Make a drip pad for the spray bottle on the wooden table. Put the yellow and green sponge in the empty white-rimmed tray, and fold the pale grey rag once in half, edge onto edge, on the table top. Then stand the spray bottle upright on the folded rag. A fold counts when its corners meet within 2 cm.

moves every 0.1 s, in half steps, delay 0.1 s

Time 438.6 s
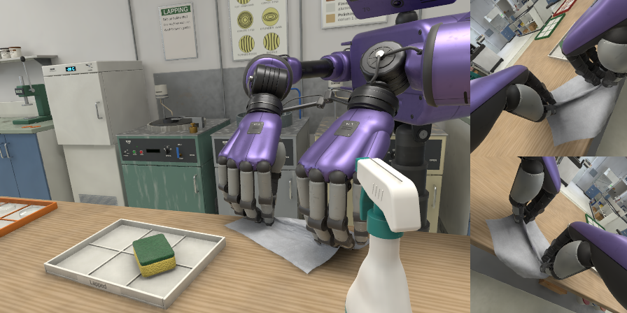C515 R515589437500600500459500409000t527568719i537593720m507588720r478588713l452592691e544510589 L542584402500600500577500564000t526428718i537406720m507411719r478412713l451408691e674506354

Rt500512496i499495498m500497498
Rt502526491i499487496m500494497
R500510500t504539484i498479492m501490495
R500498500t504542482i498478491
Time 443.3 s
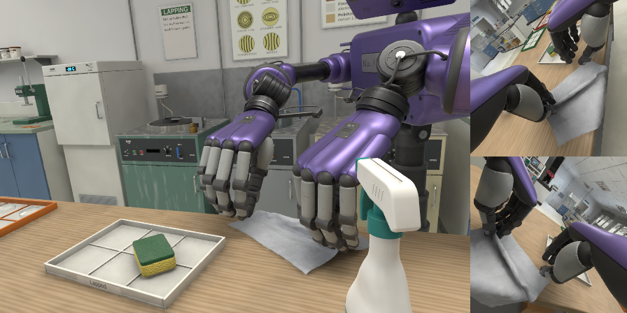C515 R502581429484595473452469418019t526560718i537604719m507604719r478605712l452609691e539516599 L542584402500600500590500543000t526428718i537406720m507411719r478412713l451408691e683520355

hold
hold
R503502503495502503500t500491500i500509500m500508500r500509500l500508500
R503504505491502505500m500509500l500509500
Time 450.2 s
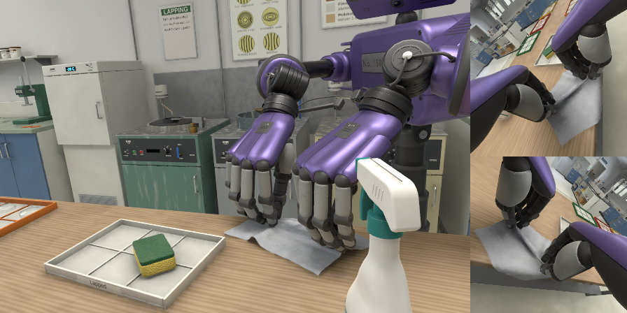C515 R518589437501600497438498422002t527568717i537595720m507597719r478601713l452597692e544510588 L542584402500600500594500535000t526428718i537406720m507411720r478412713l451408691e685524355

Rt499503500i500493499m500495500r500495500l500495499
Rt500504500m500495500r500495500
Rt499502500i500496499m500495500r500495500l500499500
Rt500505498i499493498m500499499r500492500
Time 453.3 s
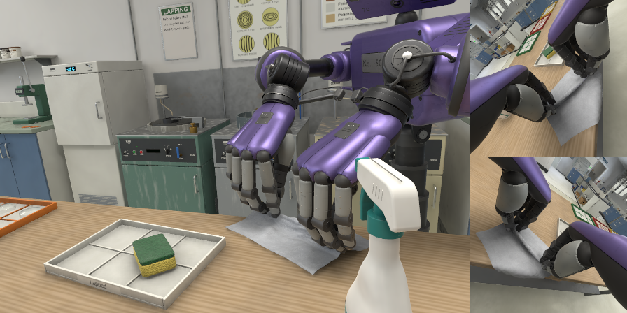C515 R519584438501600498438499422000t526576716i539590721m507589719r478588713l452592691e544508589 L542584402500600500594500535000t526428718i537406720m507411720r478412713l451408691e685524355

R505494494500496500500t502510495i498494496m500503498r499509501l499509501
R506492492500496500500t500489500i498510499m500513500r500511499l499513500
R506494492500496500500t500481502i500514500m500516501r501511499l500516500
R505496494t500480503i499513500m500514502r500512500
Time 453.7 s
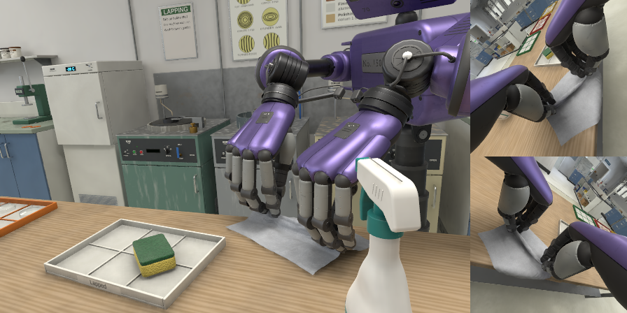C515 R519583436501600499440500420000t526573715i538595719m507597718r478597712l451602691e545508588 L542584402500600500594500535000t526428718i537406720m507411720r478412713l451408691e685524355

R507500495t500489502i499508500m500506501
R505502497499500502500l500502500e505510491
R504506501e502510494
R503510503
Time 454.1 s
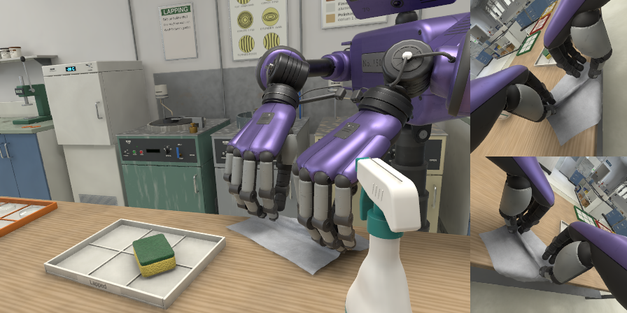C515 R520584435501600498441499419023t526557718i537606720m507607719r478608713l452611691e546508586 L542584402500600500594500535000t526428718i537406720m507411720r478412713l451408691e685523355

R503516503
R502518501
R503518500
R504518501
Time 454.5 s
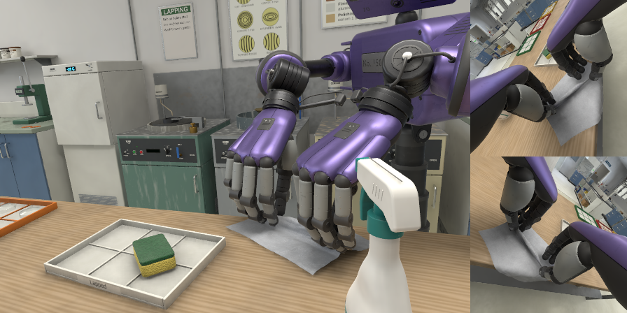C515 R520588435501600498441499419023t526557718i537606719m507607719r478608713l452611691e545510587 L542584402500600500594500535000t526428718i537406720m507411720r478412713l451408691e685524355

R503516500
R497508497500498500500
R494508495500494500500
R489508494499494502500
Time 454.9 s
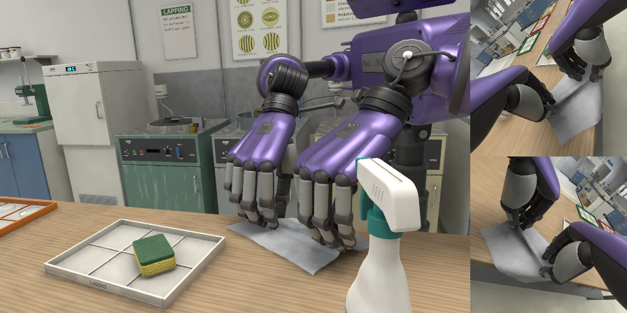C515 R519589435502600499442500419025t526556718i537606719m507607719r478608713l452611691e546511586 L543584402500600500594500535000t526428718i537406720m507411720r478412713l451408691e685523355

R488508493497494503500
R487508494497496503500t499504499
R489506494497496503500
R493498496t499505499
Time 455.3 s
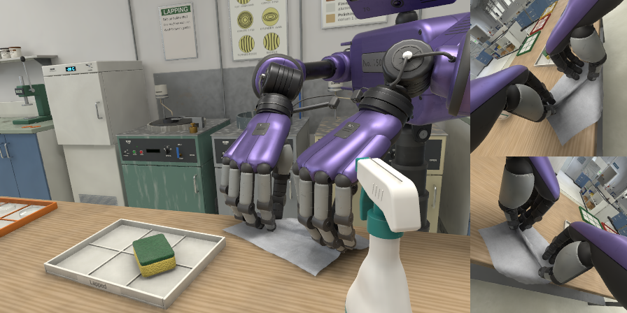C515 R517589433502600500446501416025t527555718i537606719m507606719r478608713l452611691e547512584 L543584402500600500594500535000t526428718i537406720m507411720r478412713l451408691e685523355

R499488502t499504499
R501484506497504503500
R502486510499508502500t500499500
R501492511499508502500e498500499
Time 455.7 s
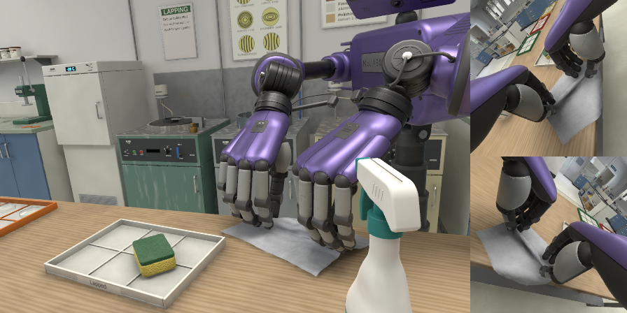C515 R516587433501600498445499417021t526560717i537606719m507606719r478608713l452611691e547512585 L542584402500600500594500535000t526428718i537406720m507411720r478412713l451408691e685524355

R498492512500508500500
R500492513501508498500t500499500
R502492510501508498500
R505494504
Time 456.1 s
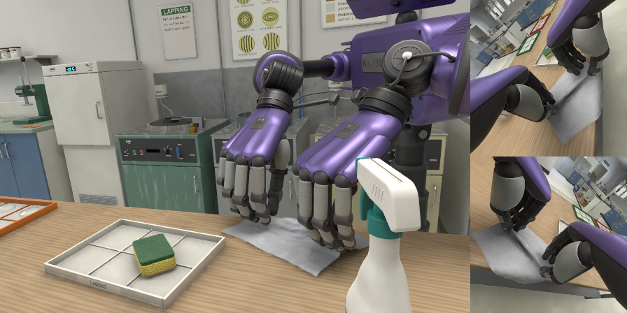C515 R515586436501600498439499421022t526558717i537606719m507606719r478608713l452611691e545509587 L542584402500600500594500535000t526428718i537406720m507411720r478412713l451408691e685523355

hold
hold
R505500504500506500500r500498500l500498500
R505502507500512500500t501504499i500498499m500498499
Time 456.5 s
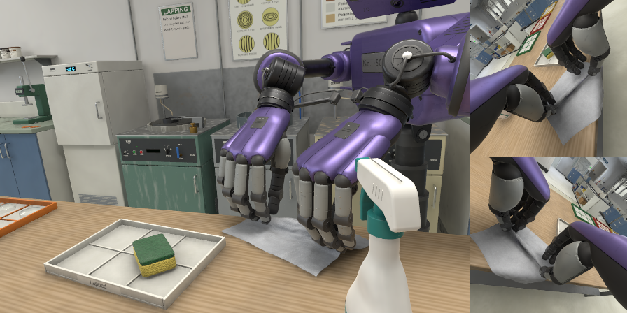C515 R515586436501600498438499422023t526558717i537606719m507607719r478608713l452611691e546509587 L542584402500600500594500535000t526428718i537406720m507411720r478412713l451408691e685523355

R505508507502512501500t500502500i500498500m500498500
R505510504502508501500t501505499i500497499m500498499
R506512502502504501500t501511497i499494498m500497499
R503512503t500498500i500501500m500501500
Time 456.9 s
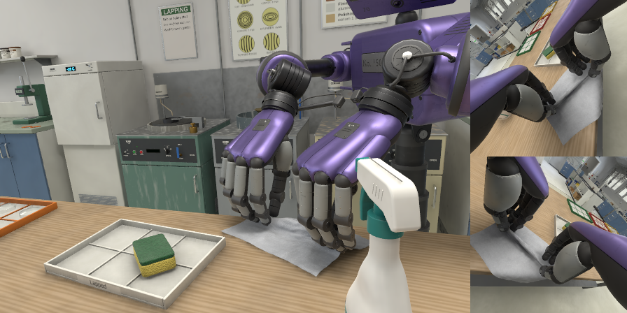C515 R516588437500600498431499427014t527564716i537602718m507604718r478606713l452609691e546509586 L542584402500600500594500535000t526428718i537406720m507411720r478412713l451408691e685523355

R503510503t500501500i500499500m500499500r500495500l500496500
R502508501t500501500l500495500
R501504498500498500500t500499500i500502500m500502500r501500500l500500501
R501504496500494500500t500490501i500510501m500509501r500511500l500510500
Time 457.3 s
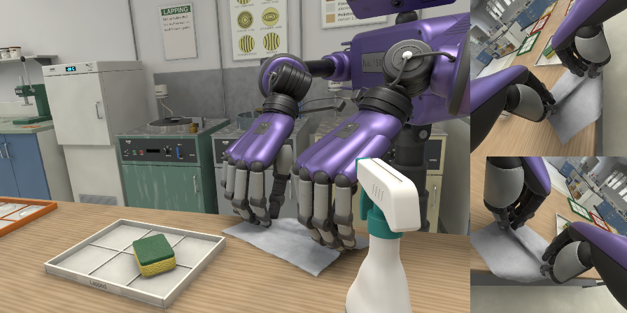C515 R516590437500600499432499427013t527564716i537602718m507603718r478601713l452605691e546510586 L542584402500600500594500535000t526428718i537406720m507411720r478412713l451408691e685523355

R499502494500492500500t500483502i500515501m500514501r500514500l501513500
R498502496498492499500t500482502i500514501m500512501r500513500l501512499
R498504496497494500500t500485502i500511501m500509501l500508500
R498504496499494502500t499488501i500507500m500506500
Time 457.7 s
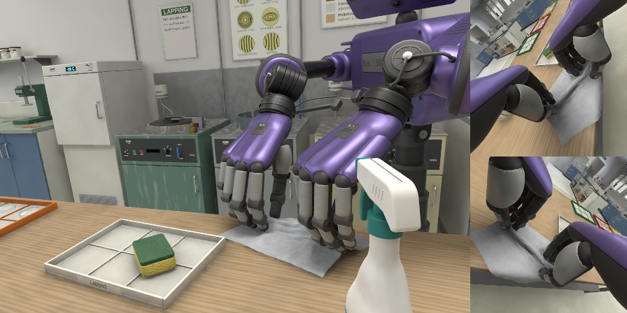C515 R515589435501600499436500423040t527550717i537616719m507616719r478617713l452619691e546511585 L542584402500600500594500535000t526428718i537406720m507411720r478412713l451408691e685523355

R501504496499492502500t499490501i500504500
R501504496499492502500i500499500
R500504497499494502500t499497500i500501500m500502500r500498500l500498500
R501504496497494500500t500510498i500496499m500498499e504514493
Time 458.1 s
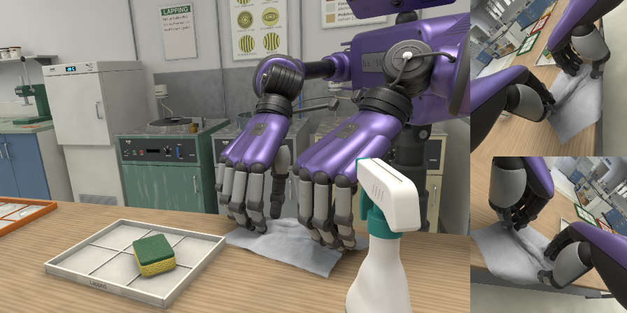C515 R515589434501600499440500420050t527544717i537620719m507621719r478618713l452622691e547511584 L542584402500600500594500535000t526428718i537406720m507411720r478412713l451408691e685524355

R501506498t501522496i500492498m500494499
R500508500t502533492i499486497m500491498
R502506501499500502500t502526492i499487497
Rt501512497i500493499m500495500r500497500l500497500
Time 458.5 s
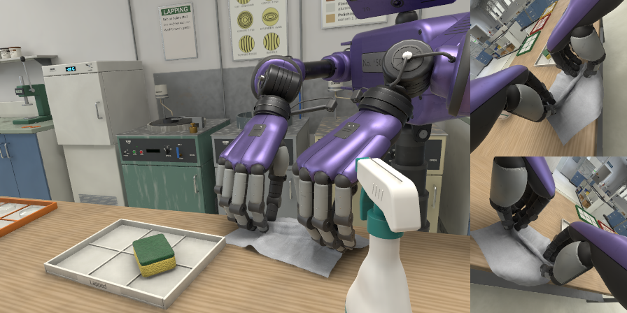C515 R514590433501600498442499418016t528570712i536610717m507614717r478616713l452620691e547511584 L542584402500600500594500535000t526428718i537406720m507411720r478412713l451408691e685523355

Rt499496503i500500501m500498501r500496500l500495500
Rt498487506i501505502m500500502r500496500
Rt499487505r500496500l500495500
Rt499491503i500504502m500500502r500496500l500496500
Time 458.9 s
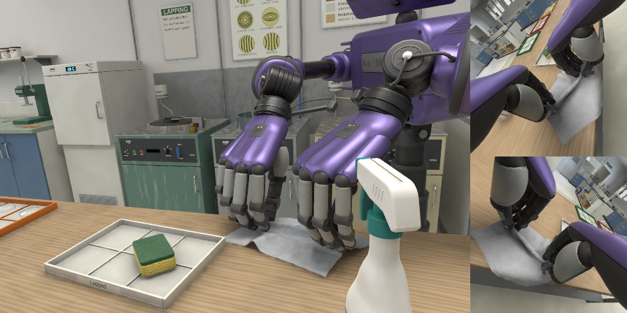C515 R515590433500600498442498418015t527568714i536607717m507611717r478612713l452616691e547511585 L542584402500600500594500535000t526428718i537406720m507411720r478412713l451408691e685523355

Rt499492502i500503501m500501501
Ri500502501m500501501
Rt500494502r500499500l500499500
Rt500494502i500502501
Rt500494502
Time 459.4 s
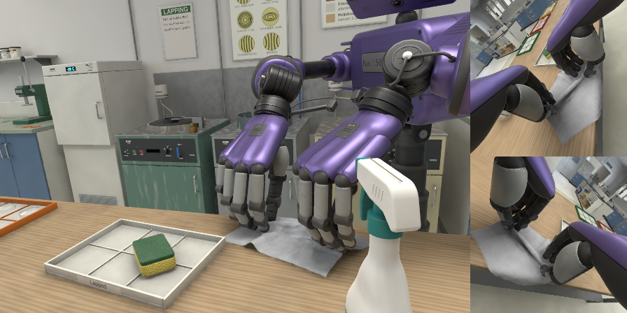C515 R514590433501600498442499418022t527563715i537610718m507611718r478608713l452612691e547511585 L542584402500600500594500535000t526428718i537406720m507411720r478412713l451408691e685523355

Rt499493502i500502501
Rm500501501
Rr500499500
hold
Rl500499500
R502506501499500502500
R500504497496500505500
R498502493492500506500
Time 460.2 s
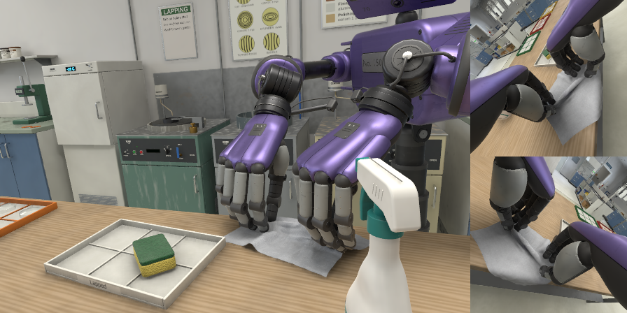C515 R514589433500600497442497419027t526559716i537612719m507611719r478607713l452611691e547511585 L542584402500600500594500535000t526428718i537406720m507411720r478412713l451408691e685523355

R495500493489500507500t500489501i500503500m500504500r500509500l500509500
R495502493489500507500t500487501i500505500m500506500r500511500l500511500
R497502495493500505500t501488500i500505500
R499502494t500490500
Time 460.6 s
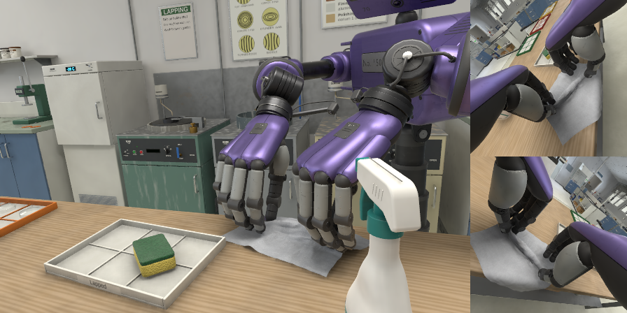C515 R513588431496600491442490419041t527549717i537616719m507616719r478616713l452620691e545512587 L542584402500600500594500535000t526428718i537406720m507411720r478412713l451408691e686523355

R500496497t500492501
R503488500
R506478505501500498500
R509472508504502498500t500504500
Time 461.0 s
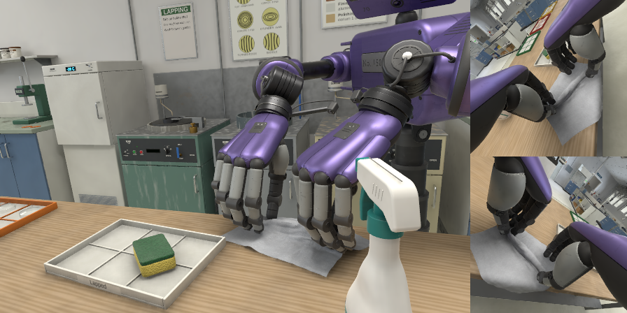C515 R513586430496600491442491419051t526540718i537618719m507617719r478618713l452622691e545511587 L542584402500600500594500535000t526428718i537406720m507411720r478412713l451408691e685523355

R510476510507504495500t500506500
R514486511509504495500
R511496512509502495500
R511500509505502497500
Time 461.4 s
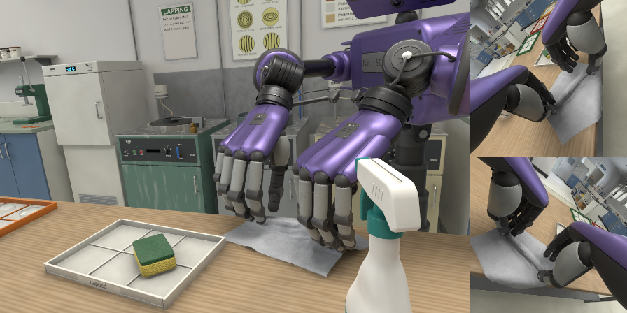C515 R515583433499600496440496420046t527546718i537618719m507617719r478618713l452622691e546508586 L542584402500600500594500535000t526428718i537406720m507411720r478412713l451408691e685523355

R505500507
R505498504501500498500
hold
hold
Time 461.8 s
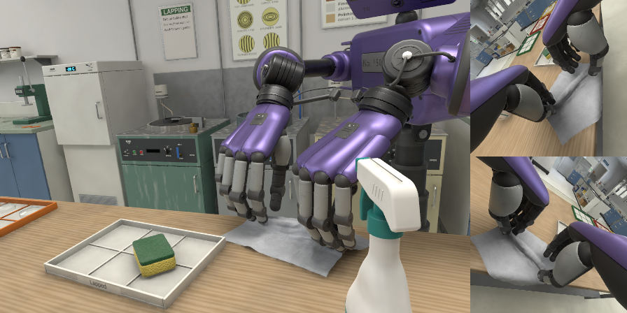C515 R515584434501600498439499421046t527546718i537618719m507617719r478618713l452622691e547508585 L542584402500600500594500535000t526428718i537406720m507411720r478412713l451408691e685523355

R508506499500498500500
R514514499
R514518499499498502500
R508516499e503516490
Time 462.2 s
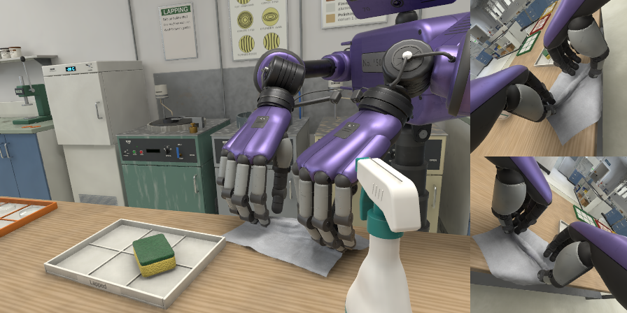C515 R517586433501600498440499420046t527546718i537618719m507617719r478618713l452622691e547510585 L542584402500600500594500535000t526428718i537406720m507411720r478412713l451408691e685523355

R504514501
R502510501500500500500
R503512503
R502510501 L503496500
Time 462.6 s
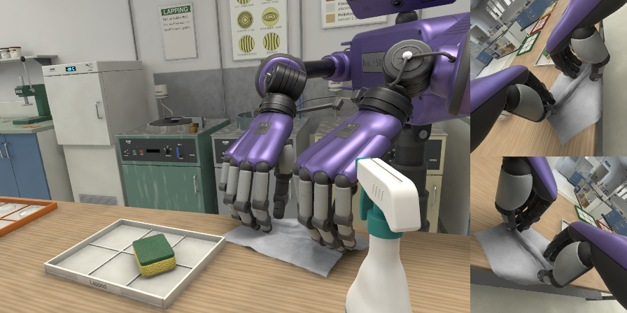C515 R517589433501600498441499420046t527546718i537618719m507617719r478618713l452622691e547510585 L542584402500600500594500535000t526428718i537406720m507411720r478412713l451408691e685523355

R502510501 L502488501
L499480502
Rt499500500 L495472503
R504510501 L492468506
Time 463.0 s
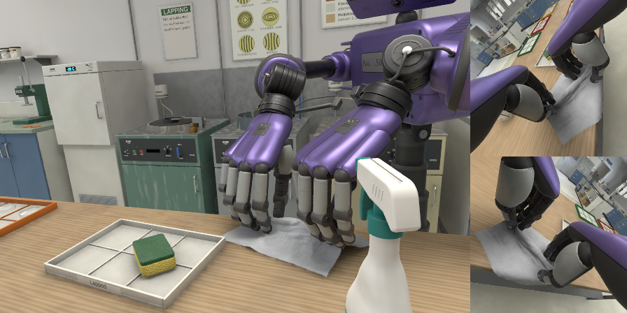C515 R517589433502600499441500420045t527546718i537618719m507617719r478618713l452622691e547511584 L542581402500600500594500535000t526428718i537406720m507411720r478412713l451408691e685523355

L489466507
L491468505
L491472505
L493478505
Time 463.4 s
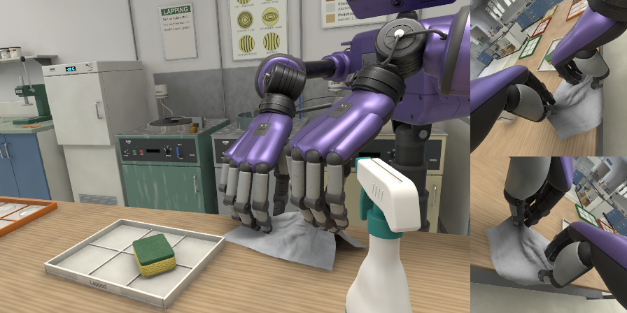C515 R517589433502600499440500420045t526547718i537618719m507617719r478618713l452622691e547511584 L539574404500600500594500535000t526428718i537406720m507411720r478412713l451408691e680514354

L497486503
Rt500499500
Rm500501500
L503500500
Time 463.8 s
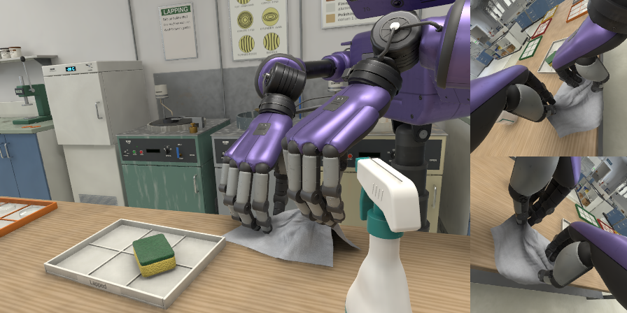C515 R517589433502600499440500420045t526547717i537618719m507617719r478618713l452622691e547511584 L538572404500600500594500535000t526428718i537406720m507411720r478412713l451408691e679512354

Rt500499500
hold
hold
L501500498
Rt500499501
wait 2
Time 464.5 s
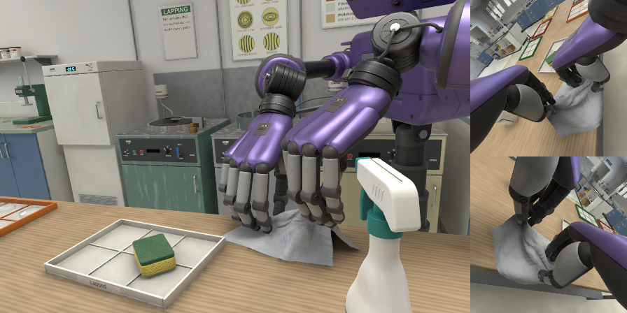C515 R517589433501600499440500420045t526546717i537617719m507618719r478618713l452622691e547511584 L538573404500600500594500535000t526428718i537406720m507411720r478412713l451408691e679513354

hold
L504494495
L503492490
L505492488
Rt500498500 L505494488
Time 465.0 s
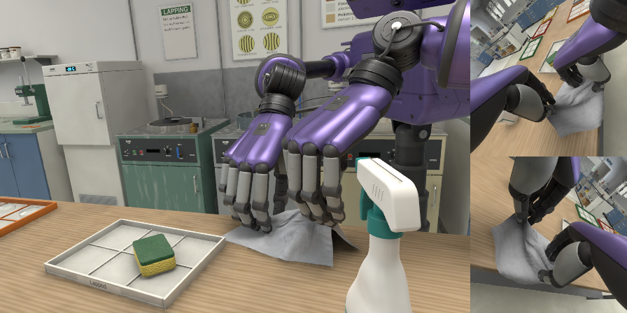C515 R517589433502600499440500420045t526547718i537617719m507618719r478618713l452622691e547511584 L538572403500600500594500535000t526428718i537406720m507411720r478412713l451408691e680514354

L504494493
hold
Rt500498501
hold
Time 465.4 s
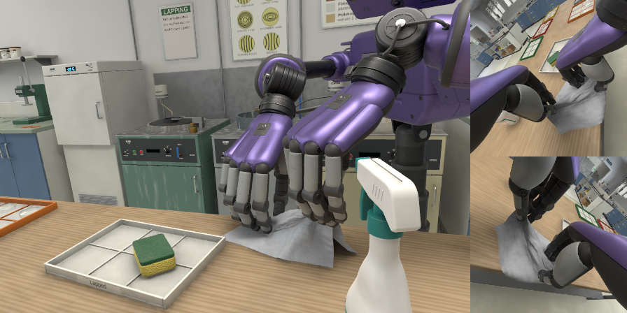C515 R517589433501600499441500420045t526546717i537617719m507618719r478618713l452622691e547511584 L538571402500600501594500535000t526428718i537406720m507411720r478412713l451408691e680515354

hold
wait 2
R505510504t500504500i500496500m500495500r500495500l500495500
R505510507
R506510508t500504500i500496500m500495500r500495500l500495500
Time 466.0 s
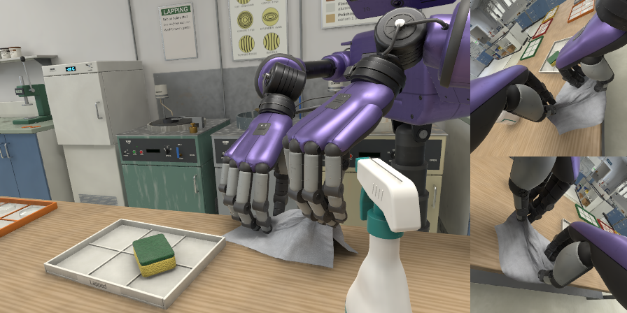C515 R517589433502600499440500420044t526547718i537617719m507617719r478617713l452621691e547511584 L538571402500600500594500535000t526428718i537406720m507411720r478412713l451408691e680515354

R506510508t500504500i500496500m500495500r500495500l500494500
R506510508t500503500i500496500m500495500r500495500
R506510508t500502500i500496500m500495500r500495500l500494500
R506510508t500502500i500495500m500495500r500495500l500494500
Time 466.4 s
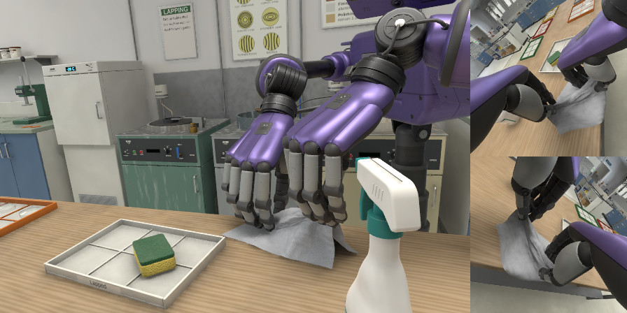C515 R518589435501600498440499420031t526553717i537611719m507610719r478610713l452613691e546511586 L538571402500600500594500535000t526428718i537406720m507411720r478412713l451408691e680515354

R508508506t500501501m500495500r500495500l500494500 L503500500
R508508506i500495500m500495500r500495500l500494500 L503500503
R506508508t500501501i500495500m500495500r500495500l500494500 L502500504
R506508508t500501501i500495500m500495500r500495500l500494500 L502500504
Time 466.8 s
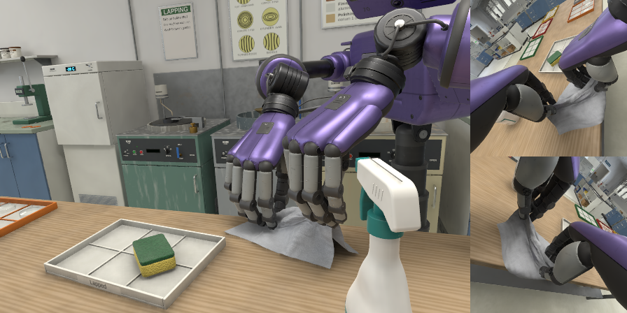C515 R519589436501600498440499420020t527559717i537606719m507604719r478604713l452606691e545510587 L538571402500600500594500535000t526428718i537406720m507411720r478412713l451408691e680515354

R506508508t499501501i500495500m500495500r500495500l500494500 L502502504
R506508505t499501501i500495500m500495500r500495500l500494500
Rt499501501i500495500m500495500r500495500l500494500 L503500503
Rt500502501i500495500m500495500r500495500l500494500
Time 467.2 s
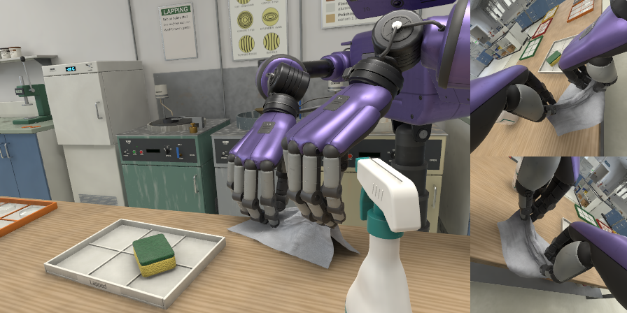C515 R520589437501600498440498420009t527564717i537600720m507597719r478598713l451598691e544510589 L538572403500600500594500535000t526428718i537406720m507411720r478412713l451408691e680513354

R503510503t500503501i500494500m500495500r500495500 L502500501
Rt500504500i500494500m500495500r500495500
Rt500505500i500494500m500495500r500495500
Rt500506500i500494500m500496500
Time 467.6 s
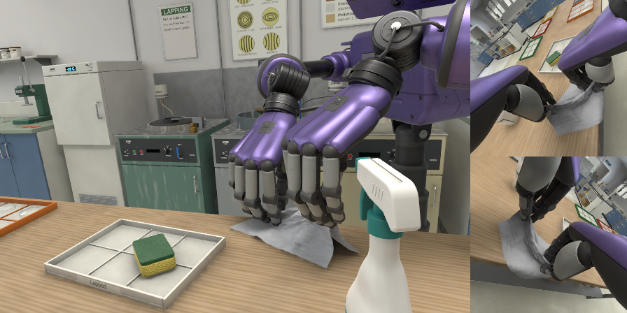C515 R520589437501600498441499420000t527567718i537593720m507591719r478591713l451592691e544510588 L538572403500600500594500535000t526428718i537406720m507411720r478412713l451408691e679513354

hold
Rt500507499
Rt500505498i500495498
Rt501515495i499490496m500497498
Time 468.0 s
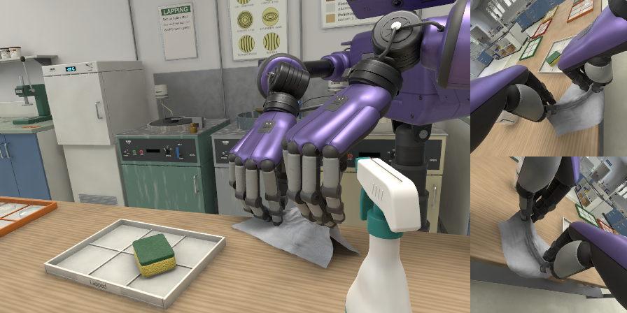C515 R520589437501600498441500420000t526568719i537592721m507588719r478588713l451592691e544510588 L538572403500600500594500535000t526428718i537406720m507411720r478412713l451408691e679513354

Rt503529489i498482493m501493496
Rt505542483i497476490m501490495 L503498500
hold
hold
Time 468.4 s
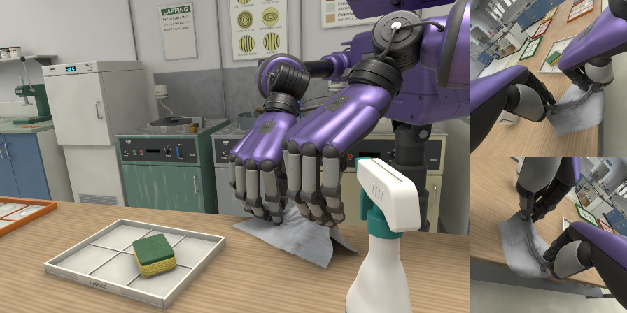C515 R520589437501600498441499420000t526569718i537591721m507586719r478588713l451592691e544510588 L538572403500600500594500535000t526428718i537406720m507411720r478412713l451408691e679513354

hold
R500496503
R502480504
R503462505e499492502
R504452508e500484497
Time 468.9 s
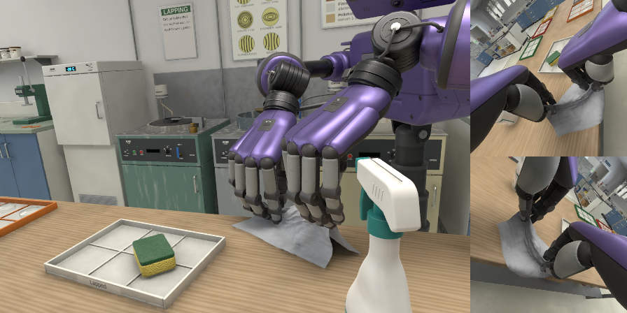C515 R520586438501600498440499420000t526570718i537592721m507586719r478588713l451592691e544508590 L538572403500600500594500535000t526428718i537406720m507411720r478412713l451408691e679513354

R500450510e499484504
R497450510
R498452512
R498458512
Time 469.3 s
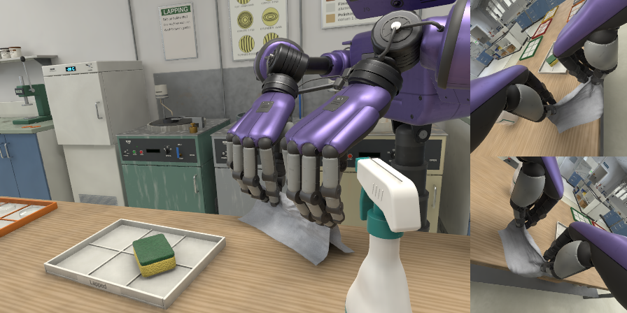C515 R519575440500600497441498420000t526570718i537592721m507586719r478588713l451592691e543502592 L538572403500600500594500535000t526428718i537406720m507411720r478412713l451408691e679513354

R499474507
hold
hold
hold
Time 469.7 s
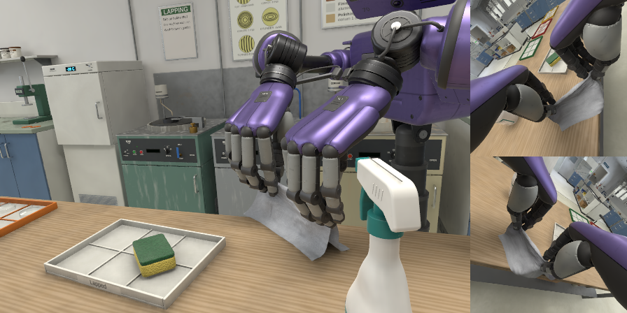C515 R519572441500600498441498420000t526570718i537592721m507586719r478588713l451592691e542501592 L538572403500600500594500535000t526428718i537406720m507411720r478412713l451408691e679513354

hold
hold
R502492501e501528496 L503492500
R503480500e504544493 L503480500e477438499
R503464503e509546486 L504462501e479416501
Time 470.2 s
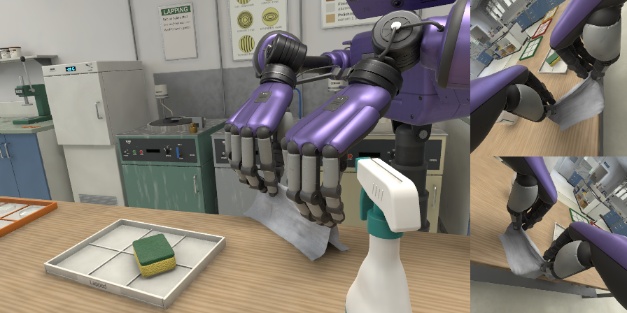C515 R519571440501600498441499420000t526570718i537592721m507586719r478588713l451592691e542502592 L538572403500600500594500535000t526428718i537406720m507411720r478412713l451408691e679513354

R504452501e513536485 L504448501e478396498
R504444501e518528481 L506440499e479392501
R504452501e518518481 L507448498e483388502
R504464501e518508484 L505460497e483390502
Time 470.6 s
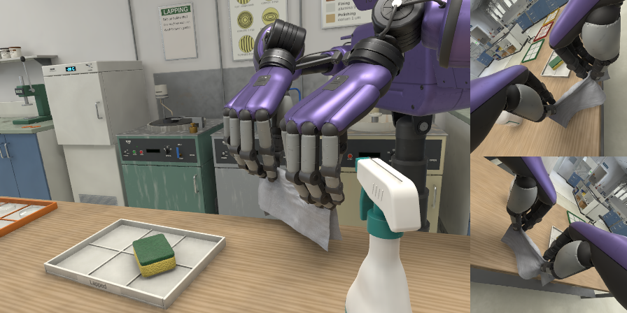C515 R519559441501600497440498420000t526570718i537592721m507586719r478588713l451592691e545508590 L538560403500600500594500535000t526428718i537406720m507411720r478412713l451408691e679500354

R504464501e518504484 L507460495e485386503
R503460500e518500484 L508458496e486382504
R504462501e520500483 L511460496e486384504
R504468501e522504482 L511464496e486378504
